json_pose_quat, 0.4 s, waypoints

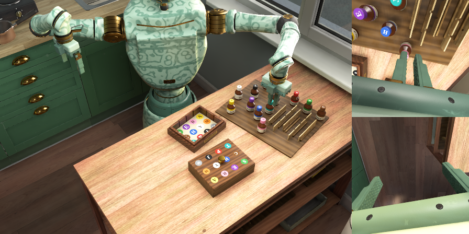R 363 -392 329, -1 1 -100, 74 67 0, 110. L 505 417 164, -1 0 -100, 75 67 -1, 13. Base. Camera 1618 -28 1237, -71 2 -71, 7 100 -4
{"right": {"position": [0.363, -0.392, 0.329], "rotation": [0.004, -0.408, -0.913, -0.002], "gripper": 0.110}, "left": {"position": [0.505, 0.417, 0.164], "rotation": [0.005, -0.408, -0.913, 0.004], "gripper": 0.013}, "base": [0.000, 0.000, 0.000]}

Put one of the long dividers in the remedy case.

{"right": {"rotation": [0.004, -0.407, -0.913, -0.001]}, "left": {"position": [0.506, 0.419, 0.125], "rotation": [0.002, -0.417, -0.909, 0.003]}}
